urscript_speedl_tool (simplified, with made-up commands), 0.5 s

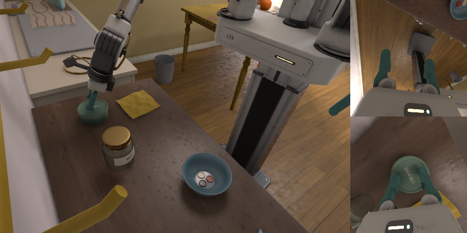R -229 414 526, -40 91 -9, -23 0 97, 40. L 356 233 283, 0 100 0, -66 0 75, 72. Camera 479, 5 66 75, 100 -8 0

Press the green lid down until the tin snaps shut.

right: speedl(in_tool([-0.008, -0.003, 0.009, 0.00, 0.00, 0.00]), a=5)
right: rq_move(114)
left: speedl(in_tool([0.001, 0.000, 0.000, 0.00, 0.00, 0.00]), a=5)
left: rq_move(0)
